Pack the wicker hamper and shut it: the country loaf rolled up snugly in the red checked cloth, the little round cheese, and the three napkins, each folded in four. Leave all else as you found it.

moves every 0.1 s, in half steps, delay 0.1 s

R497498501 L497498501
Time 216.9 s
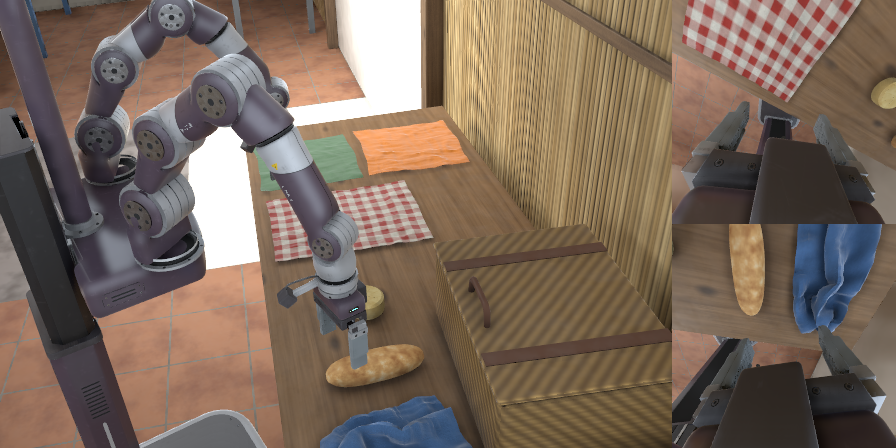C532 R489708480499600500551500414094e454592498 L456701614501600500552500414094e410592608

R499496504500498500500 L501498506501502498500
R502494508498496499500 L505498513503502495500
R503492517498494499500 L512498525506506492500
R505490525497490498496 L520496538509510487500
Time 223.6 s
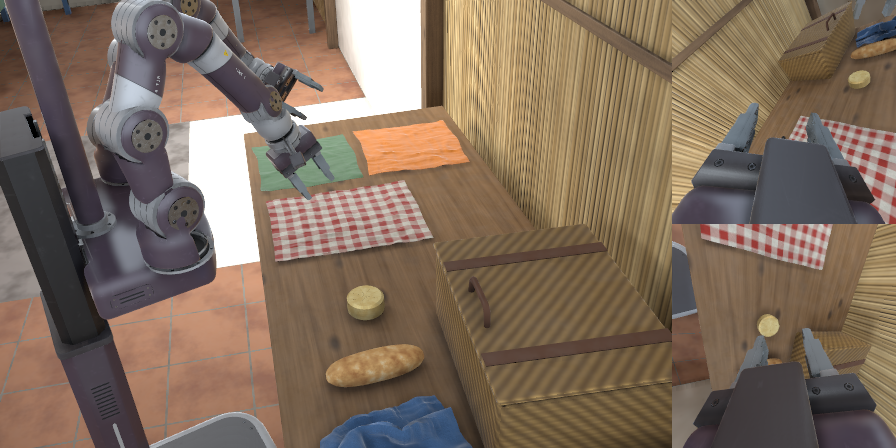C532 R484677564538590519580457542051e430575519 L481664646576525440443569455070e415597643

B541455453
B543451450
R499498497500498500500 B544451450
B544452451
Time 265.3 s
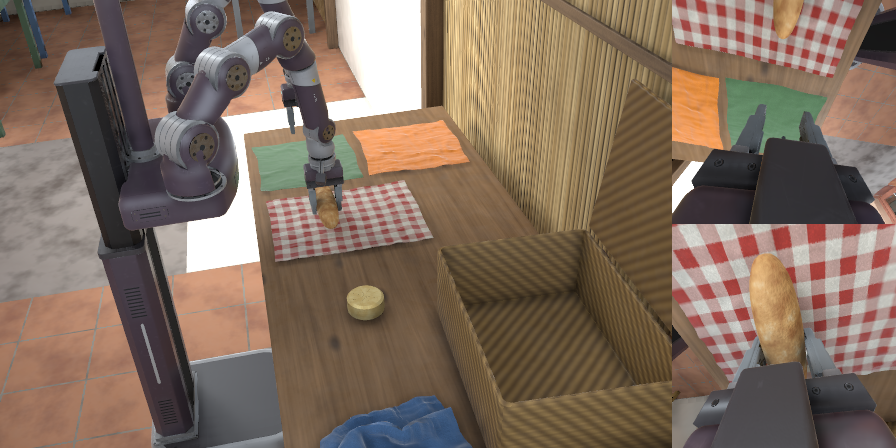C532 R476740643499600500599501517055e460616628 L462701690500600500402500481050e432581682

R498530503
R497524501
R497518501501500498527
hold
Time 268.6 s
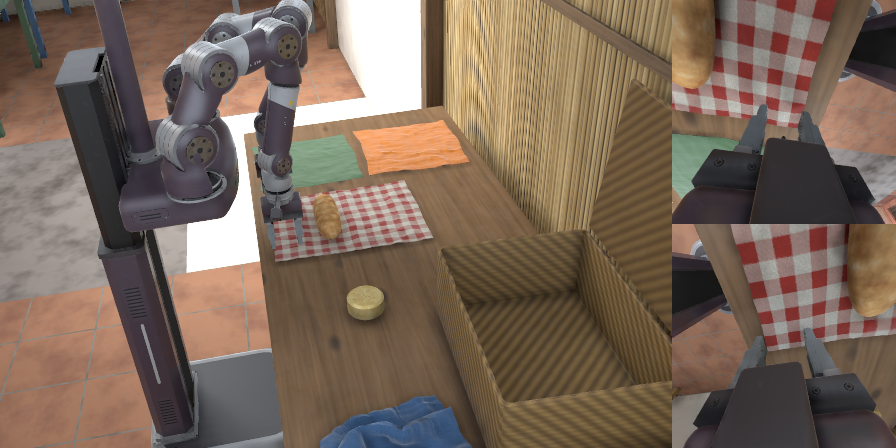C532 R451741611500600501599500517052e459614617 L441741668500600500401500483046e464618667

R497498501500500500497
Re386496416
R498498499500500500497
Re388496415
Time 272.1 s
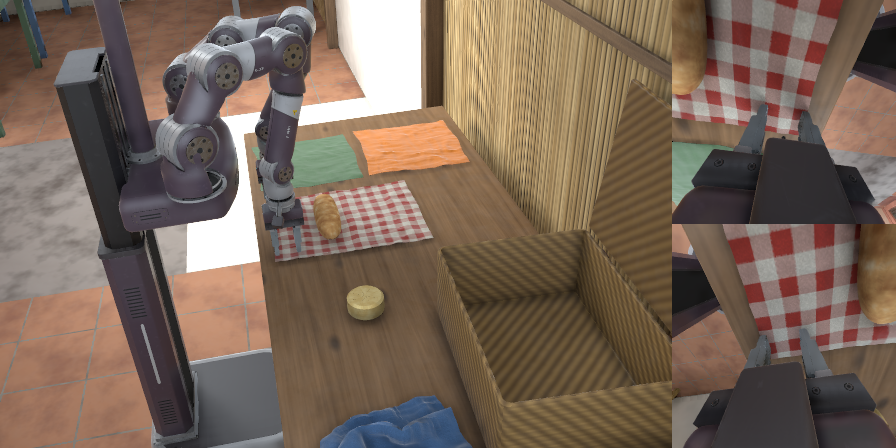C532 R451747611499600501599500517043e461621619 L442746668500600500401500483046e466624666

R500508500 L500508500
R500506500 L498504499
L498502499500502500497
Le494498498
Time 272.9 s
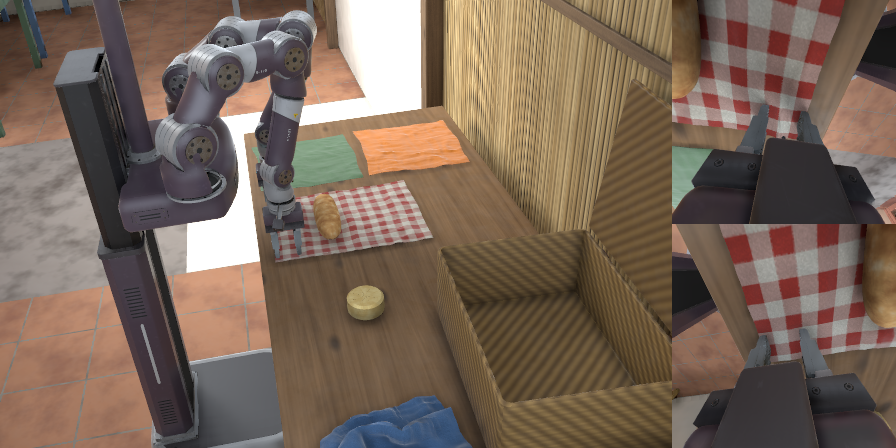C532 R451748611499600500599501516043e462622620 L442748668500600500401500484043e466626666

hold
hold
hold
hold
R498506499500500500495 L500502500500500500496
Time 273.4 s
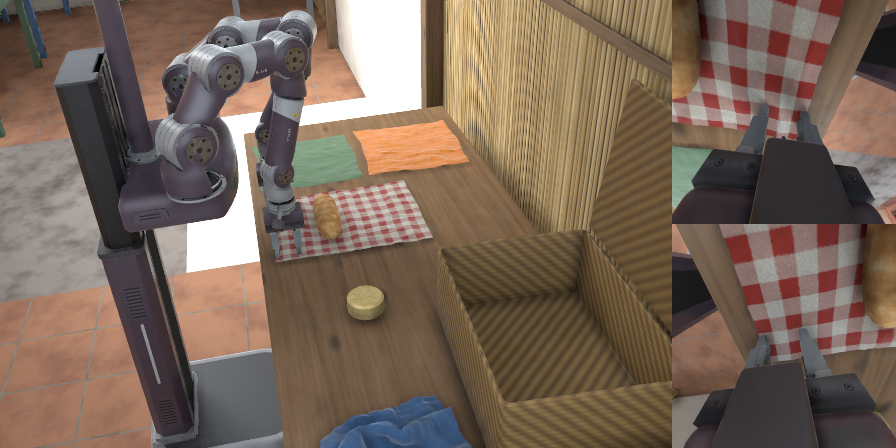C532 R451748611499600500599501516043e462622620 L442748668500600500401500484043e466626666

R500504500
R503502499501500498495 L504502501500500500495
R504502501
R506502502500500500494 L507502500500500500494
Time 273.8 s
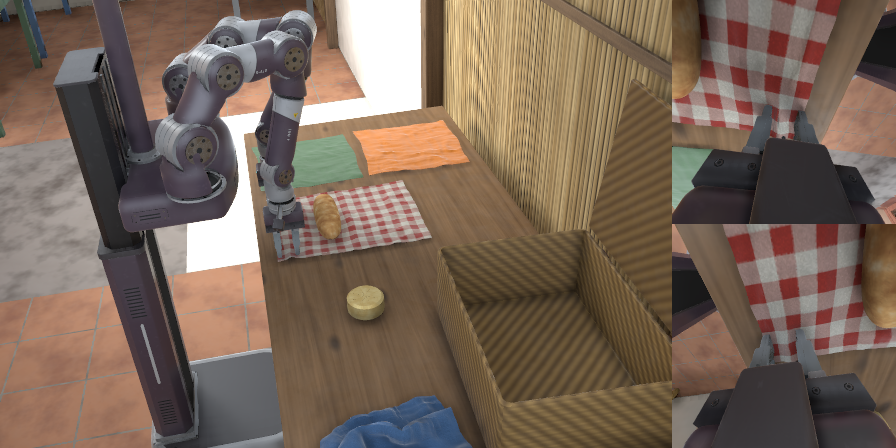C532 R451748611500600501599500516034e462622619 L442748668500600500401500484034e466626667

R506502502 L507502500
R506502502500500500495 L506502502500500500495
R507502500 L504502501
R506502502501500498494 L504502501500500500494
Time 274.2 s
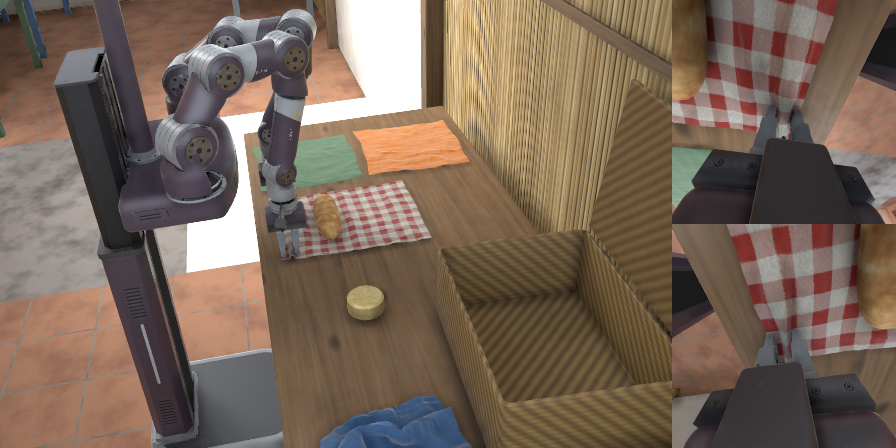C532 R452748612499600500599501516023e463622619 L443748669500600500401500484023e466625667

R504502501 L506502502
R504502501501500498494 L506502502501500498494
R506502502 L504502501
R506502502500500500496 L504502501500500500496
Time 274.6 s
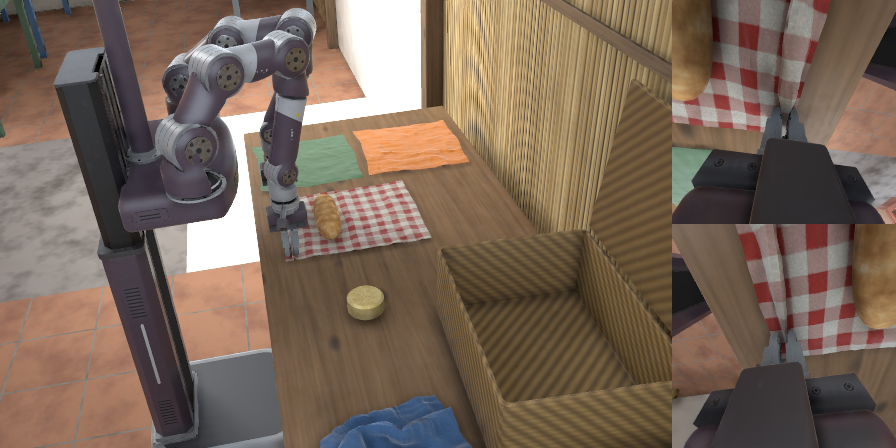C532 R453748612500600501599500516012e463622619 L444748669500600500401500484012e466625667

R506502502 L506502502
R504502501500500500495 L506502502500500500495
R507502500 L504502501500500500495
L504502501500500500495
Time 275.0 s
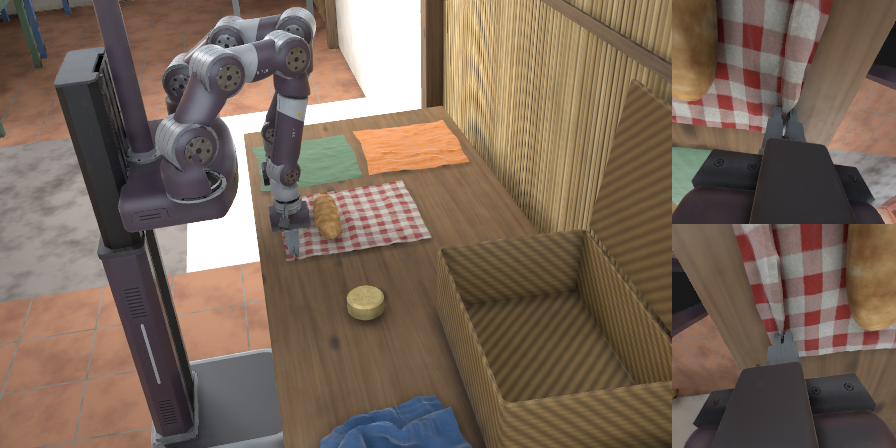C532 R455748612499600500599501517002e463622618 L445748669500600500401500484010e466624668

R504502501 L504502501
hold
hold
hold
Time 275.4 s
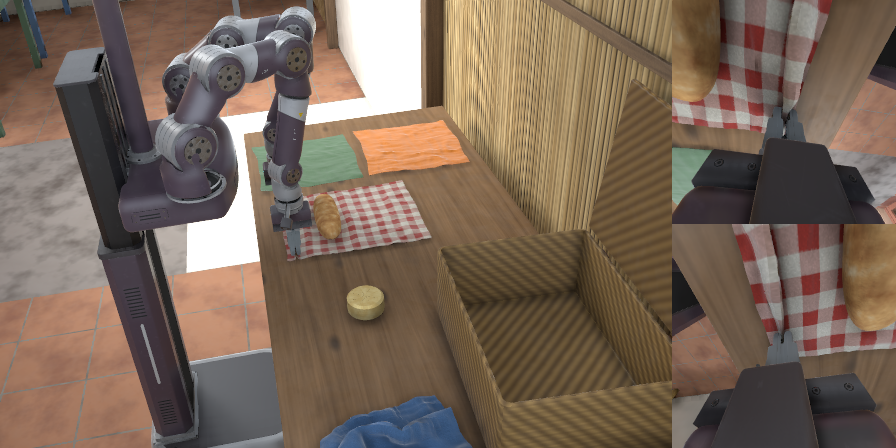C532 R455748612499600500599501516002e464622618 L446748669500600500401500484009e466624668

hold
hold
hold
hold
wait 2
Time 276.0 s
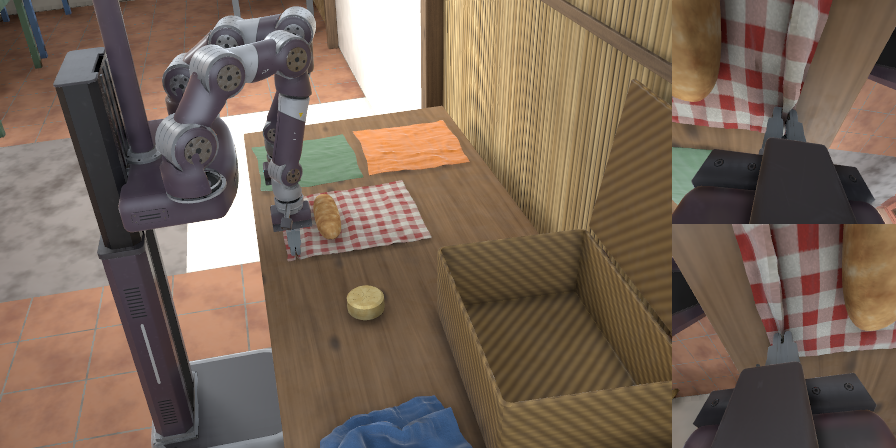C532 R455748612499600500599501516002e464622618 L446748669500600500401500484009e466624668

hold
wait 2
Le482498497
Le470494498
Le464494499
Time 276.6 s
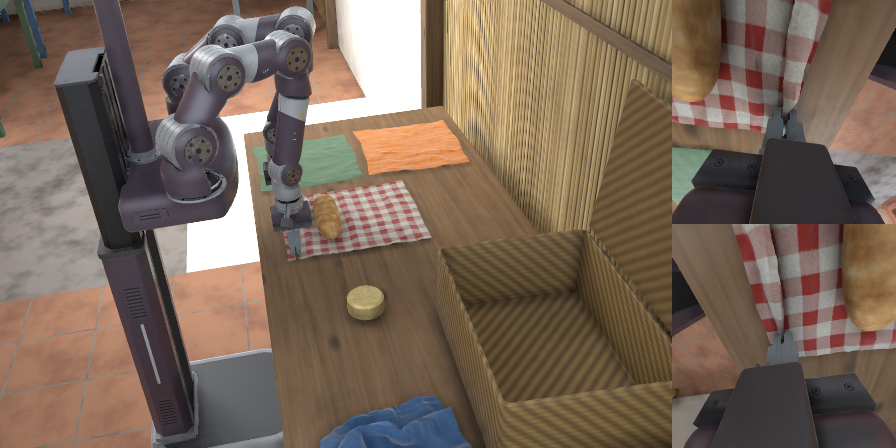C532 R455748612499600500599501516002e464622618 L446748669500600500401500484009e466624668

hold
Le464494499
Le464494499
Le464494499
Le464494499
Le464494499
Le464494499
L500502500501500498500
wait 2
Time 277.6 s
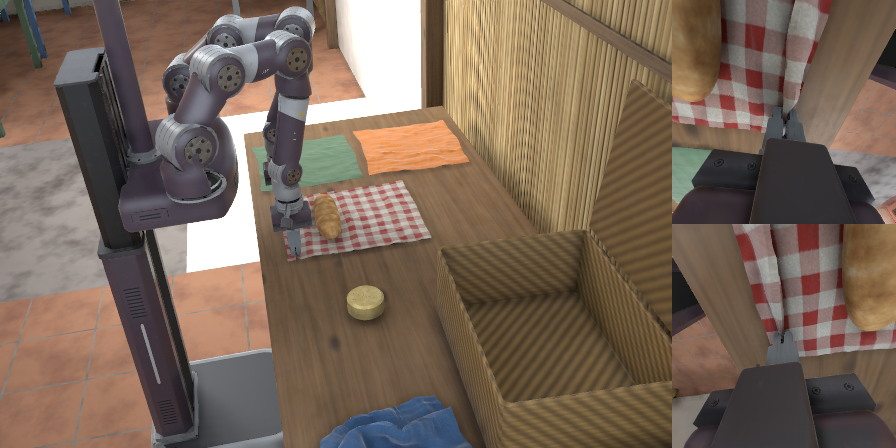C532 R455748612499600500599501516002e464622618 L446748669500600500401500484009e465624668

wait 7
Re395500427
Re385500420
Re382502418
Re380502417
Re378502416
Re378502416
Re377502415
Re377502415
R500502500499500497500
Re438496457 Le453492504
Re378502413
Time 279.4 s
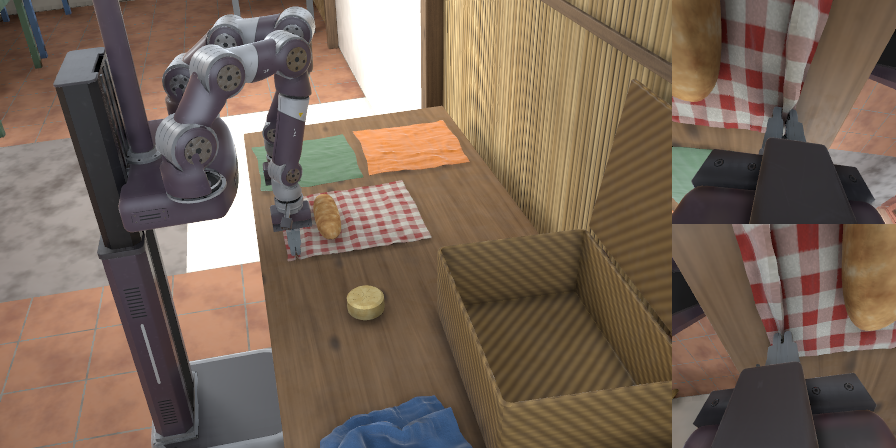C532 R455748612500600500599500517002e463622618 L446748669500600500401500484009e465624668

R500502500e379502411
Re379502411
R503496499 L498498499499500502500
R503490499501500503500 L499492497499500504500
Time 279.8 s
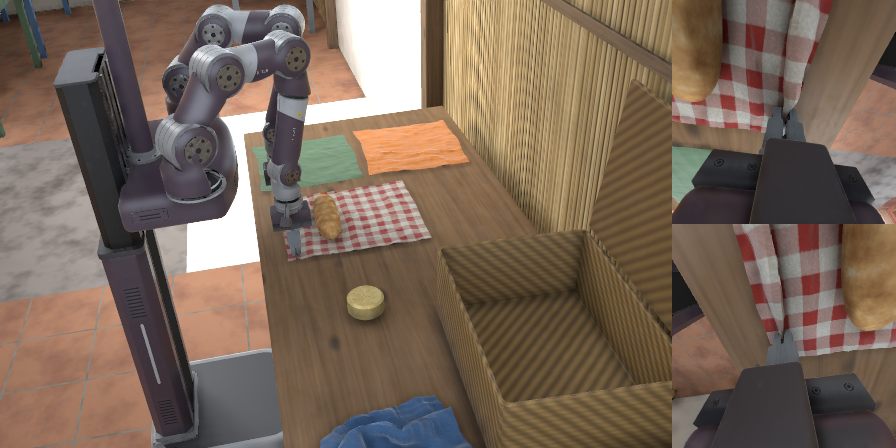C532 R456748612500600500599500517002e463621618 L447748669500600500401500484009e459622668

R502480501499500504500 L501480498499500504500
R503472502498500506500 L504472498499500504500
R505468503498500506500 L507468497498500506500
R508466503500500507500 L508466498499500509500
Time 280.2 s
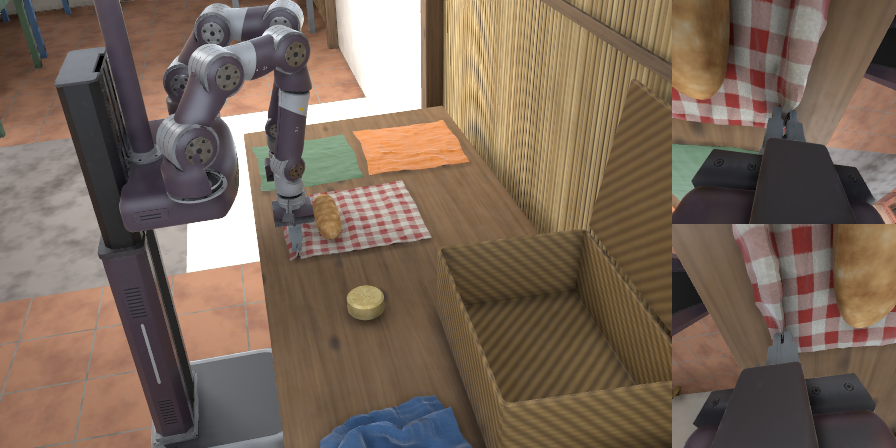C532 R457745613497600500599503517002e463618616 L447744669498600500401498484009e458618669

R510468502499500509500 L510468500499500509500
R512472501499500509500e492474480 L510472500499500509500
R513476502497500508500 L512476501499500509500
R520470499497500508500 L512478504500500507500e447484510
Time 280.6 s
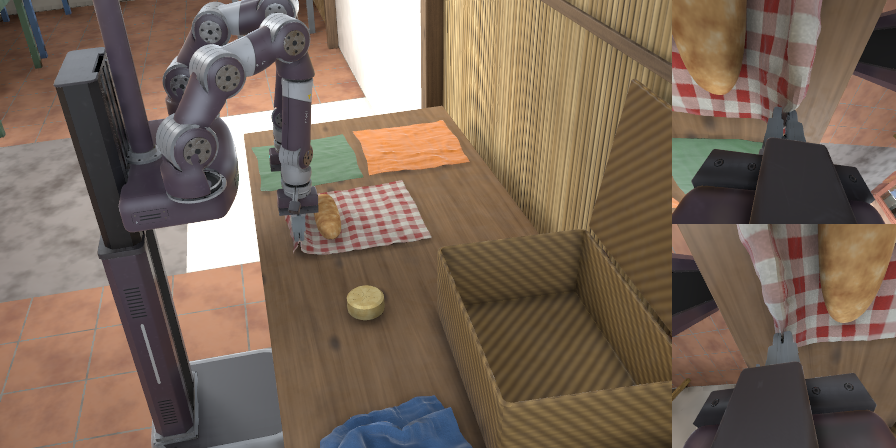C532 R458739614491600500598509517002e464610614 L450737669490600498402490484009e458610670

R522472500497500508500e529482503 L512482504498500506500e437490510
R513484502500500507500 L517480507500500507500
R509486504500500507500 L511478515504500512500
R510486502499500509500e500494490 L512476528507500517500e458492512
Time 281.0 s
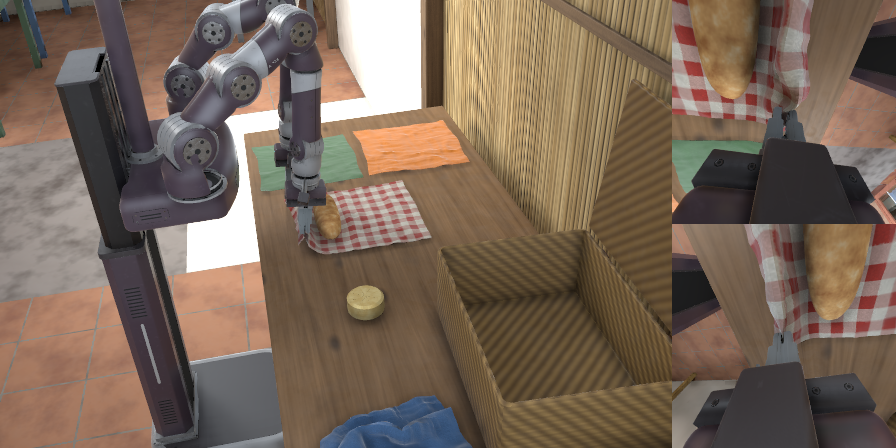C532 R462734614486599499598514517002e468607614 L453735666490599493402489484009e456608670

R519484504496500509500e495494487 L522482532511502520500e464502514
R520486499495500511500 L523482538512502521500e473506511
R518488498496500509500e503498492 L528478529514502519500e488504504
R507496500e503502495 L524490512509502516500e495514494
